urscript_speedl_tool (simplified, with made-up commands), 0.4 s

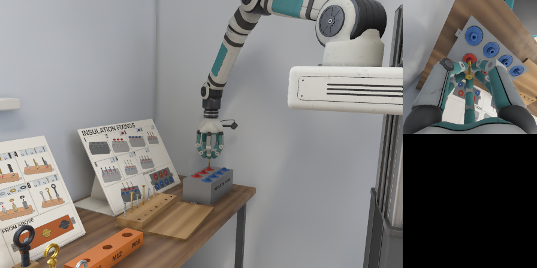R 42 290 1327, 0 100 0, -69 0 -73, 21, tips 0 -19 146, 18 -6 146, 11 14 146, -11 15 146, -17 -6 146. Base. Camera 432, 0 15 99, 100 -3 0

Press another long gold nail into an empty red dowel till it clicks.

speedl(in_tool([0.009, 0.096, -0.093, 0.00, 0.00, 0.00]), a=5)
rq_move(219)
set_thumb([0.000, 0.000, 0.000])
set_index([0.000, 0.000, 0.000])
set_middle([0.000, 0.000, 0.000])
set_ring([0.000, 0.000, 0.000])
set_little([0.000, 0.000, 0.000])
set_base([0.000, 0.000, 0.000])
